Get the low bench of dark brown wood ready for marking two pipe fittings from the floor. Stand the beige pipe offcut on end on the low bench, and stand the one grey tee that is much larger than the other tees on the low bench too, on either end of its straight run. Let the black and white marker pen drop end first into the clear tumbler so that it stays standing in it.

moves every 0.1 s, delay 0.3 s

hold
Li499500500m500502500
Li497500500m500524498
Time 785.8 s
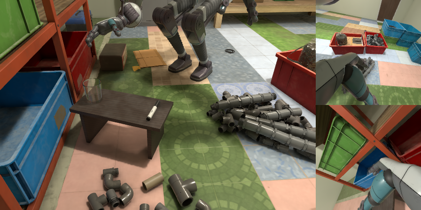C535 R435583504511518402403522493119t521486652i530630654m506630655e450593670 L570548460499577436410472467119t521513652i530370654m506370654e639447485

Li494500500m500554482
Li493500499m502565454
Lm503545449
Lm502518465
hold
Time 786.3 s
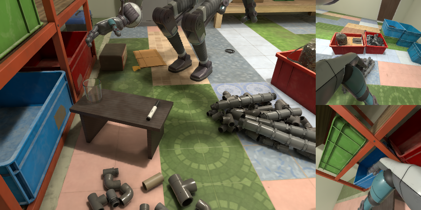C535 R435583504511518402403522493119t521486652i530630654m506630655e450593670 L570548460499577436410472467101t521514652i525371653m506414643e639447485

Lm500502492
Lm500501495
hold
L500500499499499501500
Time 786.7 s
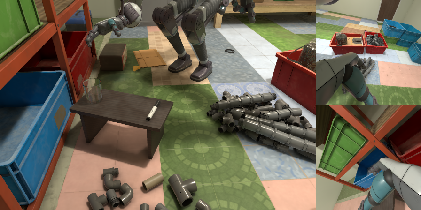C535 R435583504511518402403522493119t521486652i530630654m506630655e450593670 L570548460499577436410472467084t521514652i522374654m508445596e639447484

L501501497498497502500
L502501494497495503500
L503501492497493504500e504505502
L503501490495491506500e506504503
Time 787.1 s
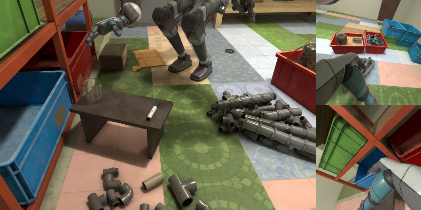C535 R435583504511518402403522493119t521486652i530630654m506630655e450593670 L570548460499576435411470466083t521514652i522374654m508446593e640448485

L504502488494489507500e507507503
L505503486493486508500e509510503
L506504484492484509500e512511504
L507504482491483511500e513513506
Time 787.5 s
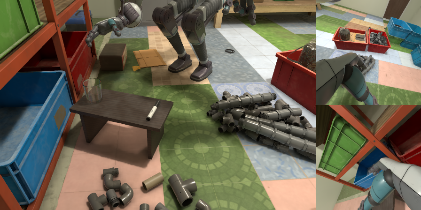C535 R435583504511518402403522493119t521486652i530630654m506630655e450593670 L572549456502572431418461458083t521514652i522374654m508446593e642450486

L508505481491481512500e513516506
L509506480490479512500e513517505
L510508480490477513500e514519506
L510509479489475514500e514520506
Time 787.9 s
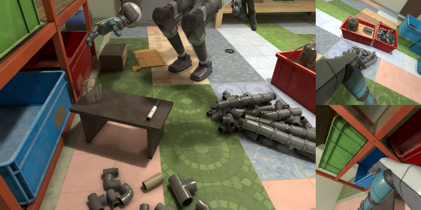C535 R435583504511518402403522493119t521486652i530630654m506630655e450593670 L574550449508565425433447447083t521514652i522374654m508446593e646454487

L511511479489473515500e513522506
L511513479489472515500e513524506
L511516479489471516500e514527507
L511518479488470517500e512528507
